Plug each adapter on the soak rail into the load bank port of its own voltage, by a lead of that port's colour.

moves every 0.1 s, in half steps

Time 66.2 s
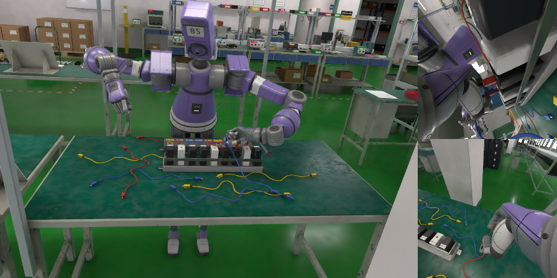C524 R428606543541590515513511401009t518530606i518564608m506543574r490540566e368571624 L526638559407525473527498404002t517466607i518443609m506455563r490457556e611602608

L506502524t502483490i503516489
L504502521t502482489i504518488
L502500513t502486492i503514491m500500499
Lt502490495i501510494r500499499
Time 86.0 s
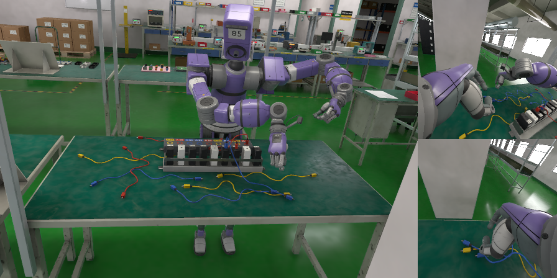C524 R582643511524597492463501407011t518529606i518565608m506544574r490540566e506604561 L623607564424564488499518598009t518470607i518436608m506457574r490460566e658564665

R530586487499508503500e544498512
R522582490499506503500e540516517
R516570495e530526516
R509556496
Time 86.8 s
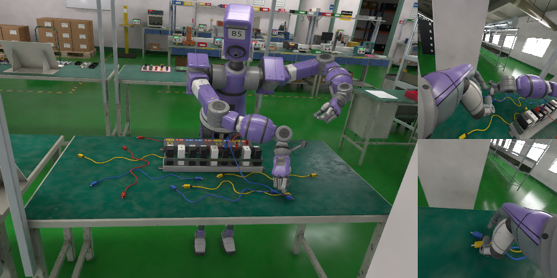C524 R587664509522597491460501408011t518529606i518565608m506544574r490540566e517609565 L622607564424564488499518598009t518470607i518436608m506457574r490460566e658564665

R500500500
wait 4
R511504495498500501500
R526510488498498501500
R538520482500496500500
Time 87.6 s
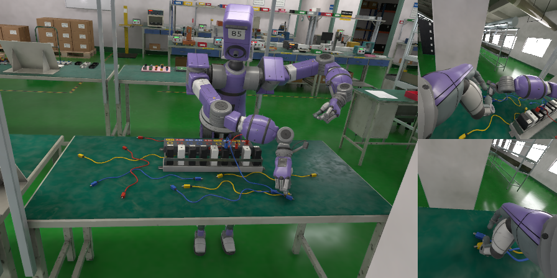C524 R590665507522597490460500408011t518529606i518565608m506544574r490540566e521609567 L622607564424564488499518598009t518470607i518436608m506457574r490460566e658564665

R543528481500496500500
R532528486
R513516494497500499500
hold
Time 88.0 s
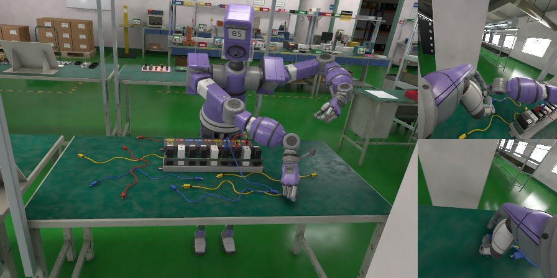C524 R596670504522597491462500407011t518529606i518565608m506544574r490540566e534608575 L623607564424564488499518598009t518470607i518436608m506457574r490460566e658564665

hold
hold
hold
R500484500
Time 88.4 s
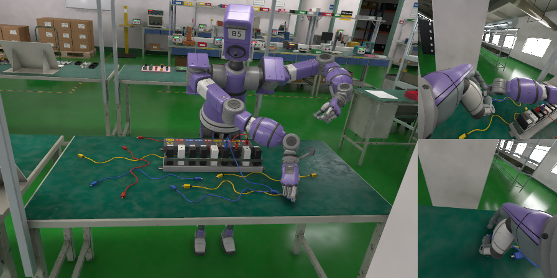C524 R596670504522597490462499408011t518529606i518565608m506544574r490540566e534608575 L623607564424564488499518598009t518470607i518436608m506457574r490460566e658564665

R498466497e482480483
R493446493
R486434490
R476424482
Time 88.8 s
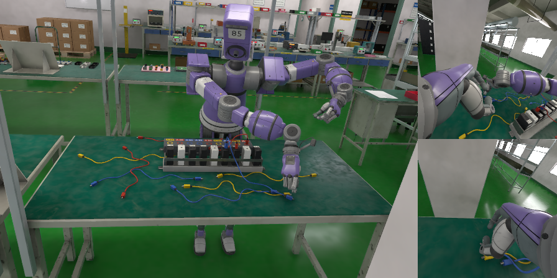C524 R594657503522597490462499408011t518529606i518565608m506544574r490540566e529603569 L623607564424564488499518598009t518470607i518436608m506457574r490460566e658564665

R465426480502498499500
R458450494
R457484514e434496472
R477526530
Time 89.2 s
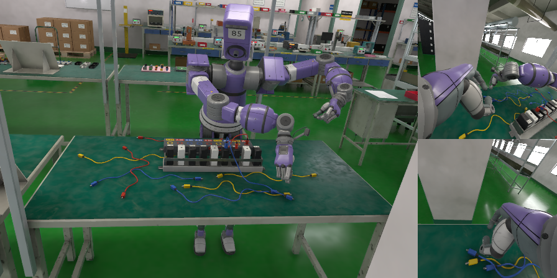C524 R585649503523597490463499407011t518529606i518565608m506544574r490540566e516600562 L622607564424564488499518598009t518470607i518436608m506457574r490460566e658564665

R497558535
R509564528
R510554515
R507538507
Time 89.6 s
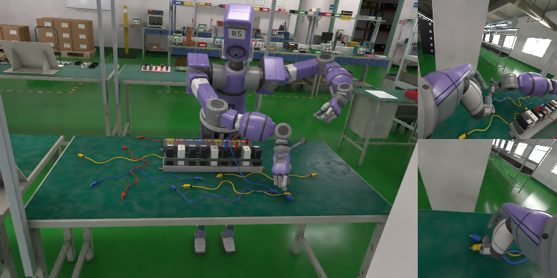C524 R587662508523597491463500407011t518529606i518565608m506544574r490540566e515607564 L623607564424564488499518598009t518470607i518436608m506457574r490460566e658564665

R504524502
hold
hold
R500500500500498500500
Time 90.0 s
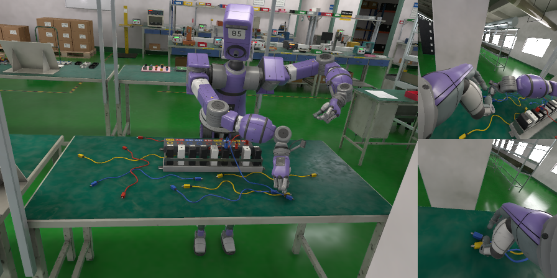C524 R587664508523597491463500407011t518529606i518565608m506544574r490540566e516608565 L622607564424564488499518598009t518470607i518436608m506457574r490460566e658564665

hold
hold
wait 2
R511504495
R524510489501502502500
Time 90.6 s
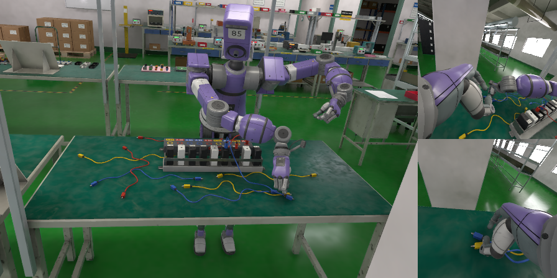C524 R588664508523597491463500407011t518529606i518565608m506544574r490540566e517608565 L622607564424564488499518598009t518470607i518436608m506457574r490460566e658564665

R539520484
R544528483
R531528489
R514516496
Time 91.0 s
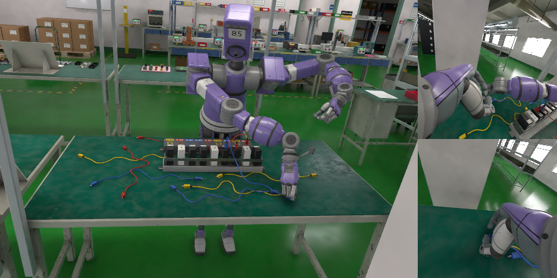C524 R596670505522597492463501407011t518529606i518565608m506544574r490540566e533608574 L623607564424564488499518598009t518470607i518436608m506457574r490460566e658564665

R502506499
hold
hold
hold
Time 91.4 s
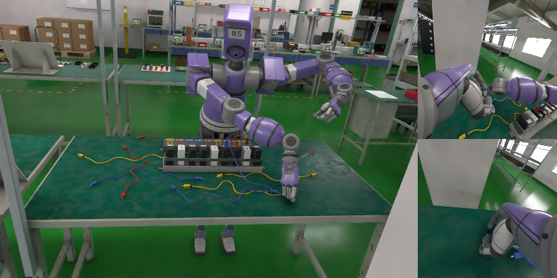C524 R596671504522597491463500407011t518529606i518565608m506544574r490540566e534608575 L622607564424564488499518598009t518470607i518436608m506457574r490460566e658564665

R498506501499500498500
R496512501
R494514499
R494512499
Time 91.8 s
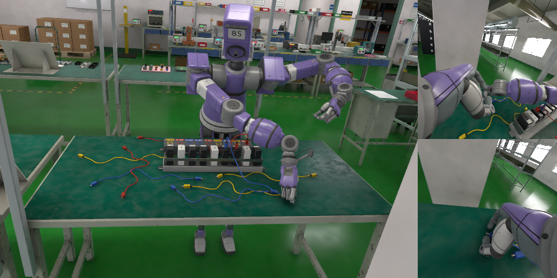C524 R595672504523597491463500407011t518529606i518565608m506544574r490540566e533609574 L622607564424564488499518598009t518470607i518436608m506457574r490460566e658564665

R492508503
R488504503
R486502504
R484500505
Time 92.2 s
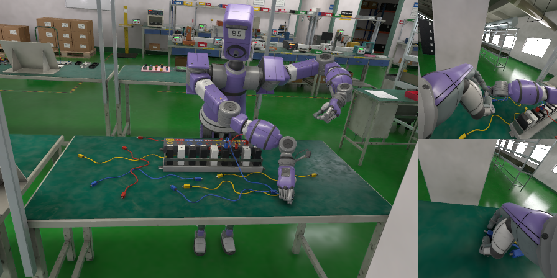C524 R593674505523597491463500407011t518529606i518565608m506544574r490540566e529611572 L622607564424564488499518598009t518470607i518436608m506457574r490460566e658564665

R488502508e474500486
R491502508m500500501e481498489
R493502504500500500500t499499500
R497502502
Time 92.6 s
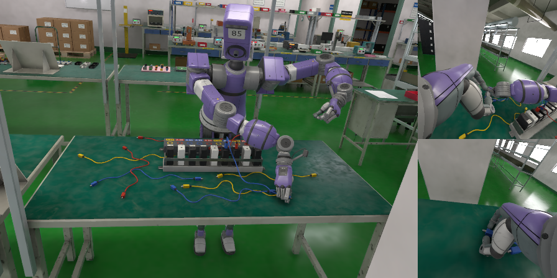C524 R591674506523597491463500407011t518529606i518565608m506543574r490540566e524611570 L622607564424564488499518598009t518470607i518436608m506457574r490460566e658564665

hold
hold
Rt500502501i500497500
Rt500505500i500495500
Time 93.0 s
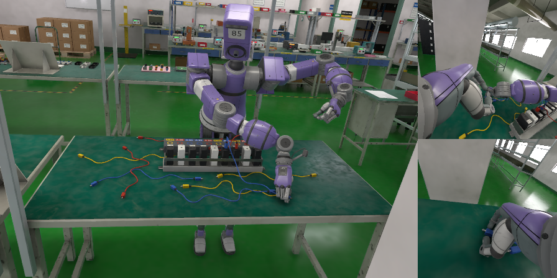C524 R591674507523597491463500407011t518528606i518565608m506543574r490540566e524611570 L622607564424564488499518598009t518470607i518436608m506457574r490460566e658564665

Ri500495500
Ri501495500
Rt500502500i501495500
Rt500502500i501495500
